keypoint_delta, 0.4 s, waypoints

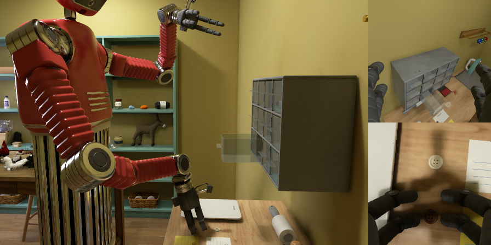R 51 489 934, 33 94 2, 5 0 -100, 28, tips 18 -22 131, 18 22 131, -18 22 129, -18 -21 129. L 89 -223 1130, 66 30 -69, -69 -14 -71, 126, tips 18 74 147, 18 -74 147, -18 -74 147, -18 74 147. Camera 492, 0 13 99, 100 0 0

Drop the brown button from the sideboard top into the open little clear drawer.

R500507499499501493499501507t500505500i500495500m500497502r500503502 L502500500500500500499501500
